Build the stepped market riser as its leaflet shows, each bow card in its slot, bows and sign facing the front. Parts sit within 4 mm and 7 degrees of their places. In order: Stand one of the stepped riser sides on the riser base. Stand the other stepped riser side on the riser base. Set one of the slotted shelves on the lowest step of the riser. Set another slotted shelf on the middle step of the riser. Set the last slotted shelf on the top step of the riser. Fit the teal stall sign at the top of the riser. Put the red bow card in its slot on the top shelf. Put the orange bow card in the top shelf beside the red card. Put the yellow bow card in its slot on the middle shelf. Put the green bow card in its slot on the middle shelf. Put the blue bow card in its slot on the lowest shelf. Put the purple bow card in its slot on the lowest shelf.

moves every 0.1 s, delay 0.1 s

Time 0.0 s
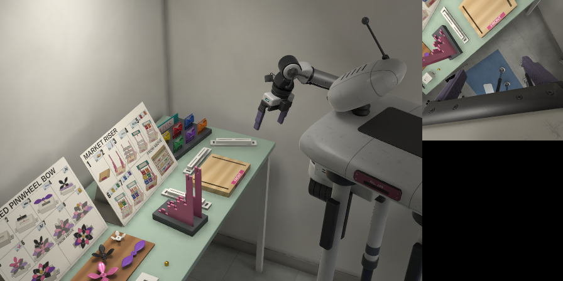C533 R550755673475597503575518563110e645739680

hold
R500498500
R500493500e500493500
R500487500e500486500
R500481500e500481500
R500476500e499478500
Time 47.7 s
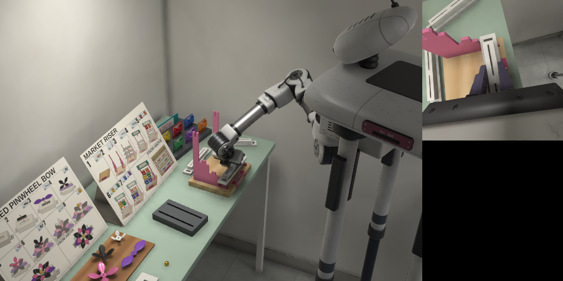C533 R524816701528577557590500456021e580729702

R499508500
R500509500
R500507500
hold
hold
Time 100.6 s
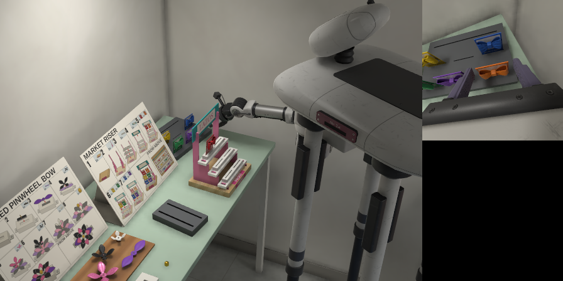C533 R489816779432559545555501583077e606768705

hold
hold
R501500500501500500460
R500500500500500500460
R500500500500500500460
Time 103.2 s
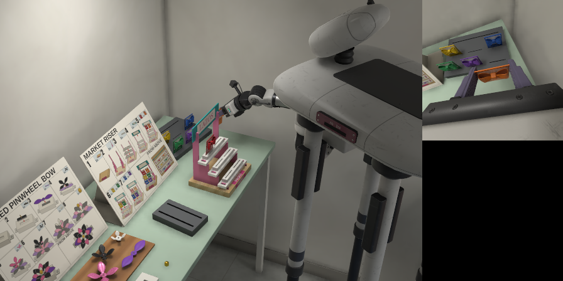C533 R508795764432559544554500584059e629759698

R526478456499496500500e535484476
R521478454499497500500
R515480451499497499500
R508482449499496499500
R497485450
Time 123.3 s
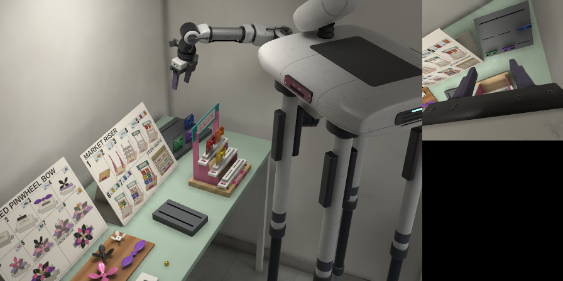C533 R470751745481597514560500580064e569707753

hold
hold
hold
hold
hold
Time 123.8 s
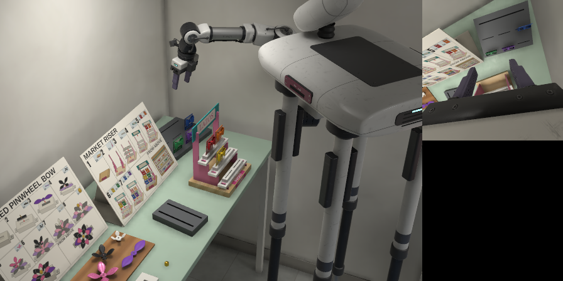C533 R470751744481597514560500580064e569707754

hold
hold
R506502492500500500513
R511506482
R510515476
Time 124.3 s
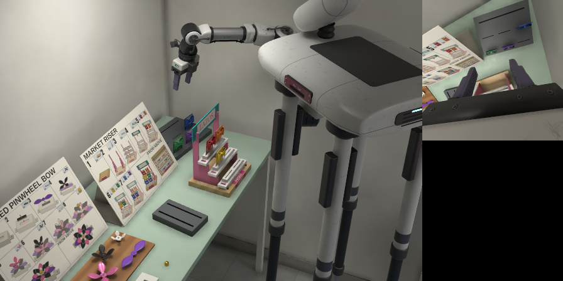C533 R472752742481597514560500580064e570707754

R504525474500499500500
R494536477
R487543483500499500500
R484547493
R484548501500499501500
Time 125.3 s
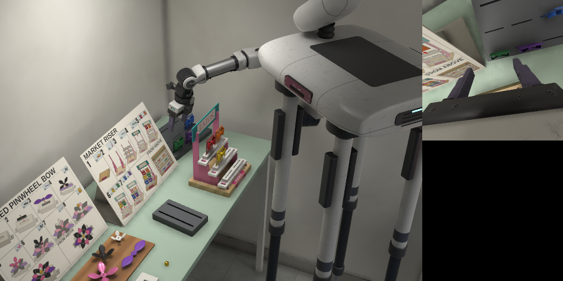C533 R466796737480597514557500582077e563725757

R506524508
R503513504
hold
hold
hold
hold
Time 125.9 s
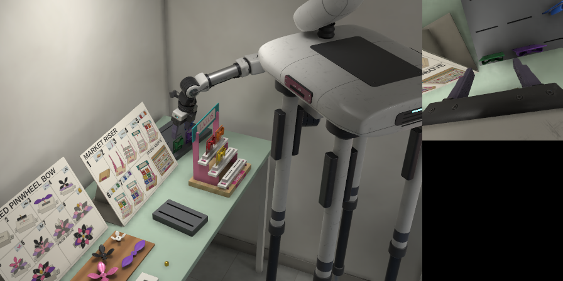C533 R468804740480597514557500582077e565730758

hold
hold
R500500499
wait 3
R498509502500500501500
R495518503501499502500
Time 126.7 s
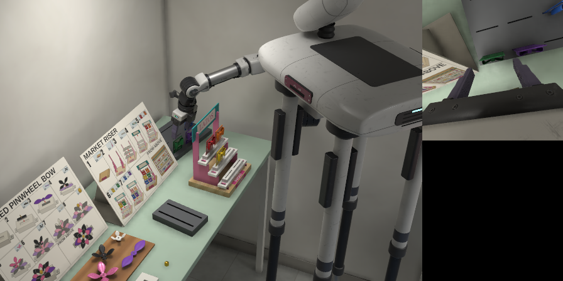C533 R468805740479597514557500582077e565730758

R493523503
R494523504
R495521503
R496517502
R498510501
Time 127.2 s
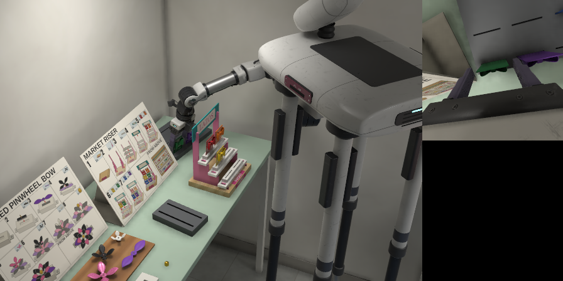C533 R465817742478596514556500583077e563737758

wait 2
R500499500500500500460
R500500501500500500460
R500500500500500500460
R500500500
hold
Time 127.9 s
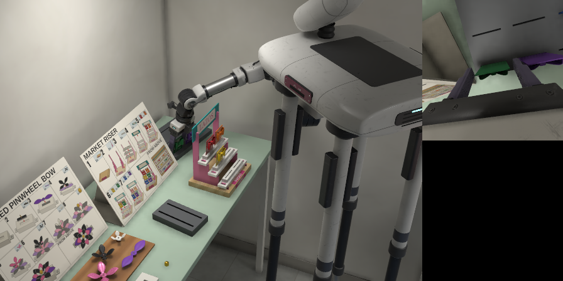C533 R465818742478596515556500583077e562738758

R500500500500500500460
R500498500500500500490
R500489500500500500490
R500479500500500500490
R500474500
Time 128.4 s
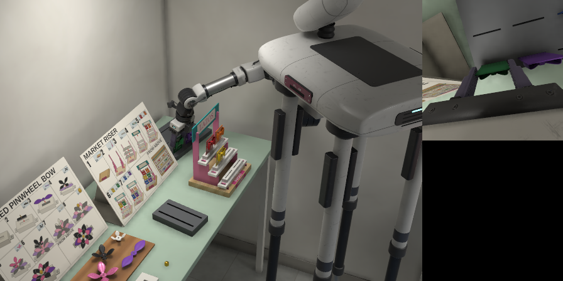C533 R465816742478596515556500583059e562737758

R500476500
R500486500
R500495500
hold
hold
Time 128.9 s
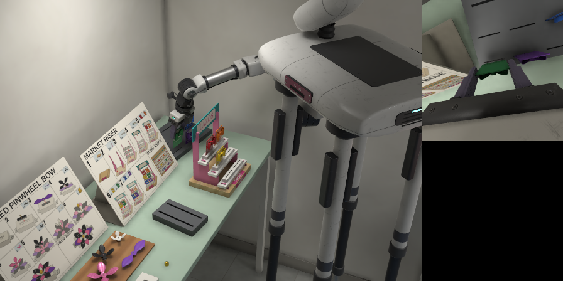C533 R465807742478596515556500583059e563732758

hold
hold
R500488500
R500475499
R501462499
R502454499
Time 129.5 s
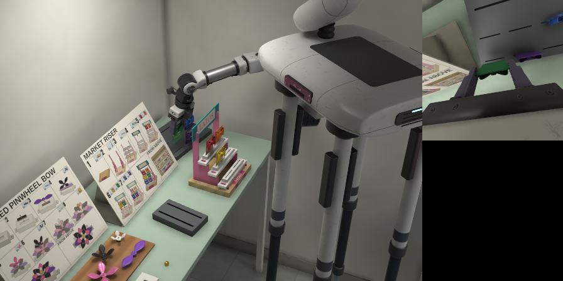C533 R465800742478596515556500583059e564729758

R503449498
R504449497
R504449496
R505449496e506480496
R506448497
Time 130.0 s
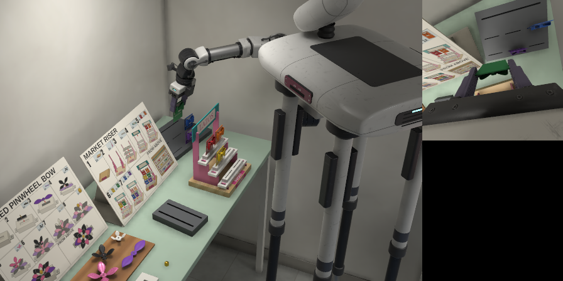C533 R467772740478596515556500583059e567716756

R506449498
R505450497
R505453497e499493497
R504461498e497499499
R503473499e498496498
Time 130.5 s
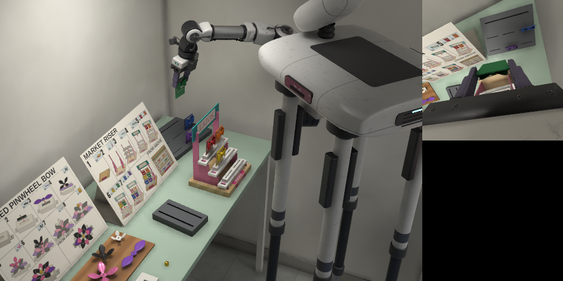C533 R470745739477596515556501583059e569706753

R501485499
hold
hold
hold
hold
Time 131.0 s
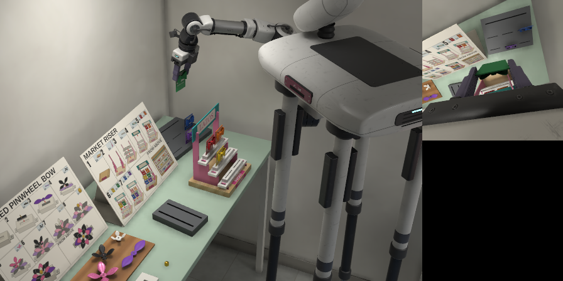C533 R470739739478596515556500583059e568705753

B499500499
B492501495
B478503486
B463506477
B452508469
B445509465
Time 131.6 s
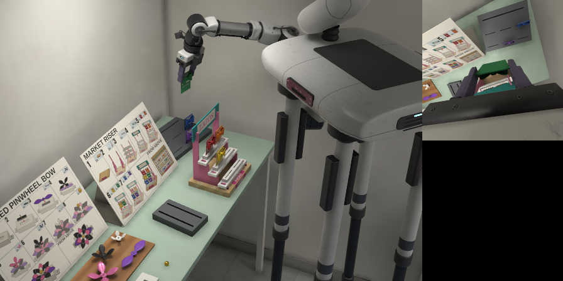C533 R477740736479597515559500581059e576705746

B443509464
B447508466
B455507470
B467505478
B481503487
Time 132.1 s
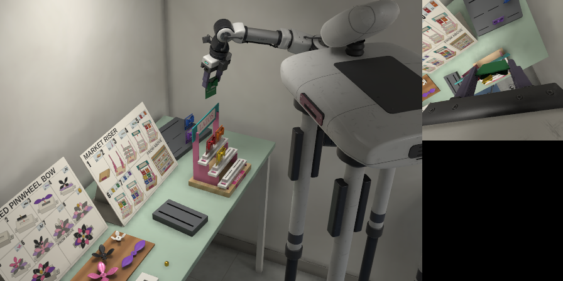C533 R502739722480596518569500572059e601705721

hold
hold
hold
hold
hold
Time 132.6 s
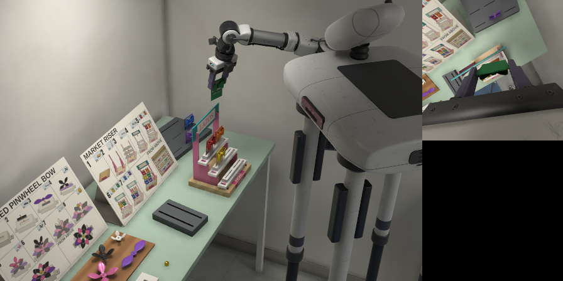C533 R505740721481596518571500571059e604705716

hold
R500500501
hold
hold
hold
R512503496500499500500
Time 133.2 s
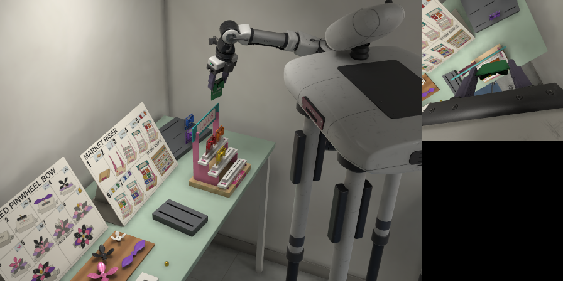C533 R505739721481596519571500571059e604705716

R524509491500498500500
R532521489499495500500
R534533489499492499500
R530544489498490498500
R522549489498489498500
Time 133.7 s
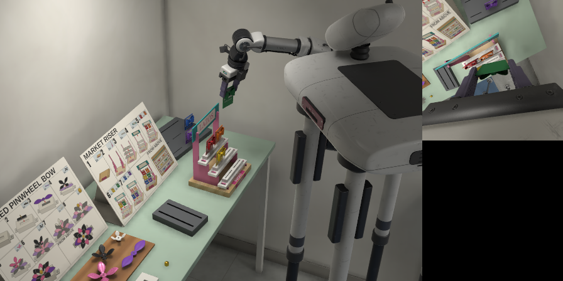C533 R518748717480596517565500576059e618711716

R511552490499489498500
R501554491499490499500
R491553491499491499500e492529507
R486549492499492499500e487529508
R486538495e486522506
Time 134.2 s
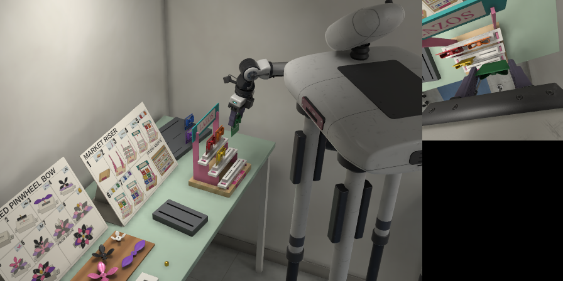C533 R522776711480597511549500587059e623726719

R488527497500498500500e489513504
R493514499
hold
R500500500
hold
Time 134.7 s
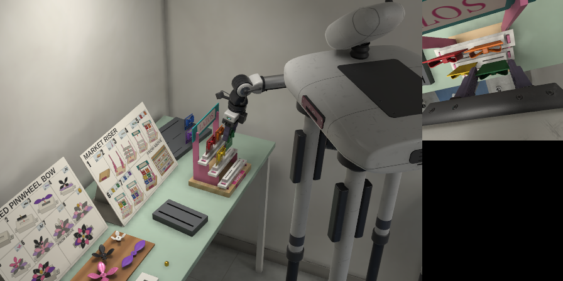C533 R517789710480598509545500589059e618733721

R500500500
R499503500501500501500
R498507500
R498509500501500501500
R497509500501500501500
R498507499
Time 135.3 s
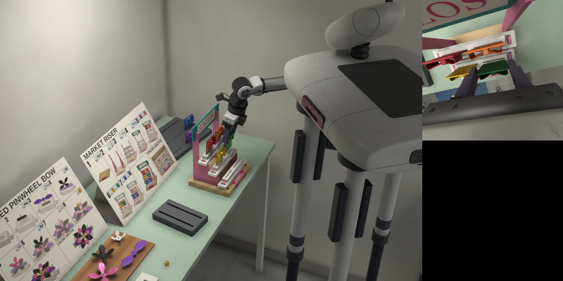C533 R516792710479597511545500589059e618734721

R500506500500500501500
R500506500
R500507500
R500507500
R499507501
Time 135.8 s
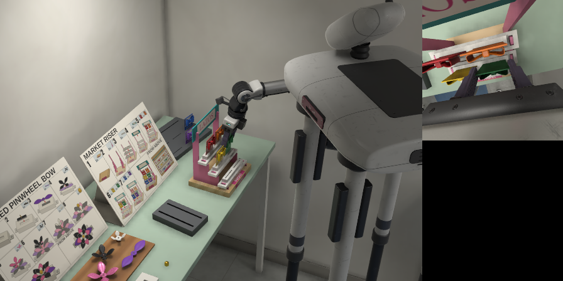C533 R516795710478597511545500589059e618736721

R499506501
R499505500
R500504500
hold
hold
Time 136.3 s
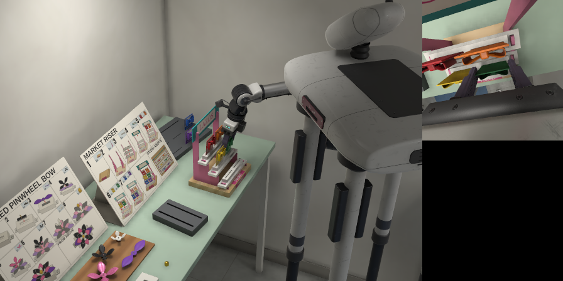C533 R516798710478597511545500589059e618737721

hold
hold
R499500500500500500510
R499500500500500500505
hold
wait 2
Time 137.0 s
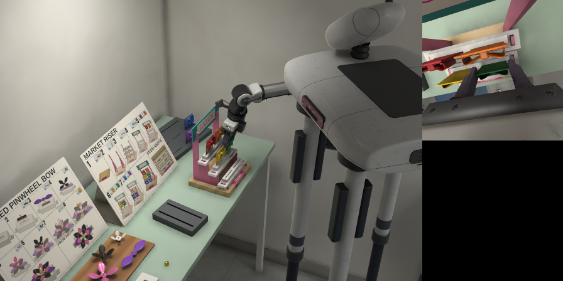C533 R516798710478597511545500589059e618737721

hold
R502495499
R505485498
R508477499500500500513
R512474501
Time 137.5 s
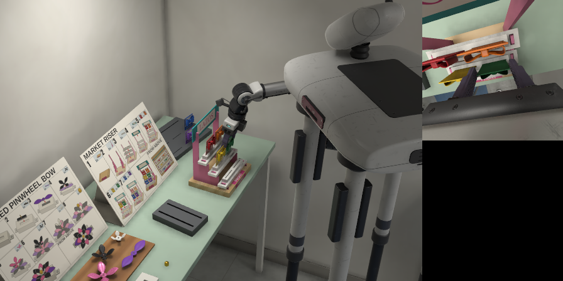C533 R517795709478597511545500589064e618736721

R516476510
R519478523
R518479535500501501500
R512479544501502503500
R504481549502502503500
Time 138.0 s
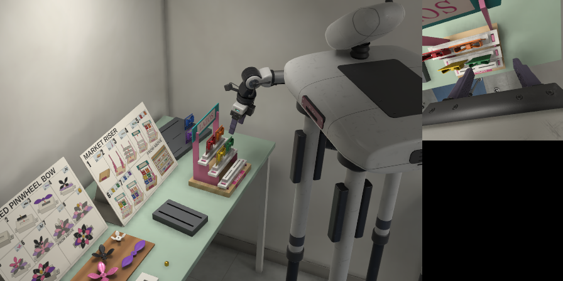C533 R525782718477597511546500589077e629730718

R497483551502502503500
R490487551502502504500
R484491551503502504500
R478497549503503504500
R473503547503503504500e472509508
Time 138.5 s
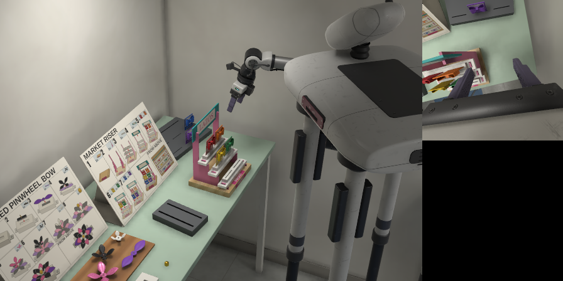C533 R522774746471595515549501587077e627730718

R468509544503503504500
R466515540503502504500
R464521536503502504500
R463526532503503505500
R463530528503503505500
